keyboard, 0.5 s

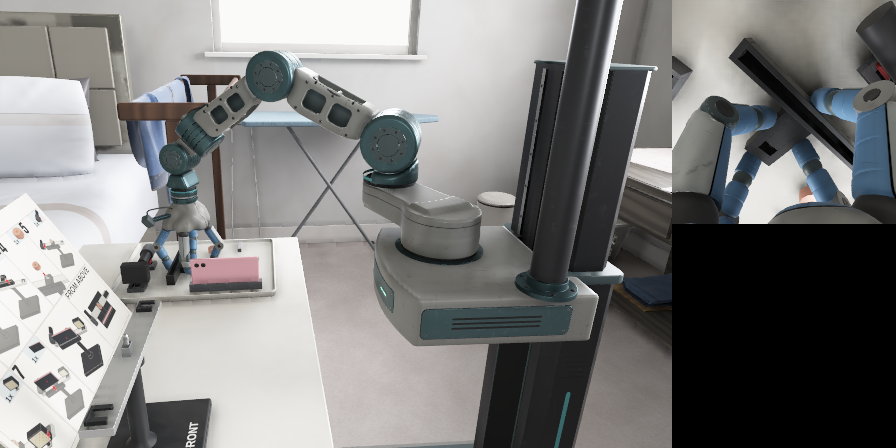R -340 510 1074, 0 100 0, -11 0 99, 28, tips 0 -23 157, 47 0 157, 0 25 157, -47 0 157. Base. Camera 533, 1 35 94, 100 -2 0

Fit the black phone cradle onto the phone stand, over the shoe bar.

> d1 r38 s4 q3 x15 thumb 0 1 -1 index -1 0 -1 middle 0 -1 -1 ring 1 0 0
